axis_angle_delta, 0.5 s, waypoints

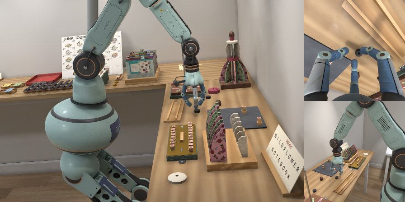R 404 29 49, 0 0 -100, -17 99 0, 33, tips 0 -24 147, 22 12 147, -21 12 147. Base. Camera 525 -1549 604, -18 93 -31, 98 16 -11

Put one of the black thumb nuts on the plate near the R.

position: 0.2 2.2 -0.9; rotation: 0.05 -0.03 1.00 7.3; gripper: 3.3; thumb: 0.0 0.0 0.0; index: 0.0 0.0 0.0; middle: 0.0 0.0 0.0
base: 0.0 0.0 0.0
